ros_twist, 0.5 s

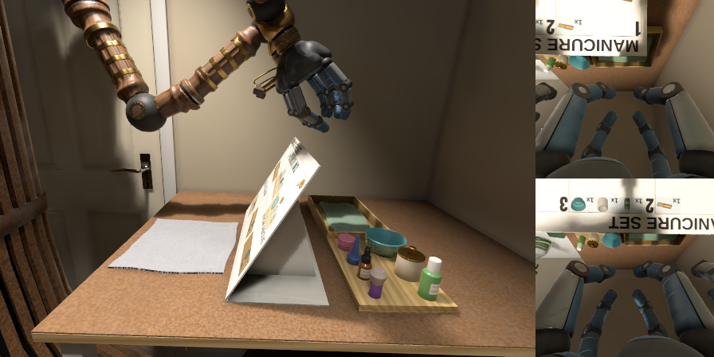R 755 -86 332, 57 -8 -82, 68 61 41, 52, tips 0 -36 179, 35 0 179, 0 35 179, -35 0 179. L 781 68 331, 56 -9 -82, -46 79 -40, 51, tips 0 35 179, 35 0 179, 0 -35 179, -36 0 179. Base. Camera 505 -675 349, 17 95 -27, 99 -17 4

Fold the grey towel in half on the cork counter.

right_twist: {linear: {x: -0.233, y: -0.036, z: -0.033}, angular: {x: 0.01, y: -0.02, z: 0.00}}
right_gripper: {position: 0.052}
right_thumb: {thumb_x: 0.000, thumb_y: 0.000, thumb_z: 0.000}
right_index: {index_x: 0.000, index_y: 0.000, index_z: 0.000}
right_middle: {middle_x: 0.000, middle_y: 0.000, middle_z: 0.000}
right_ring: {ring_x: 0.000, ring_y: 0.000, ring_z: 0.000}
left_twist: {linear: {x: -0.234, y: -0.036, z: -0.032}, angular: {x: 0.00, y: -0.02, z: -0.01}}
left_gripper: {position: 0.052}
left_thumb: {thumb_x: 0.000, thumb_y: 0.000, thumb_z: 0.000}
left_index: {index_x: 0.000, index_y: 0.000, index_z: 0.000}
left_middle: {middle_x: 0.000, middle_y: 0.000, middle_z: 0.000}
left_ring: {ring_x: 0.000, ring_y: 0.000, ring_z: 0.000}
cmd_vel: {linear: {x: 0.000, y: 0.000}, angular: {z: 0.000}}
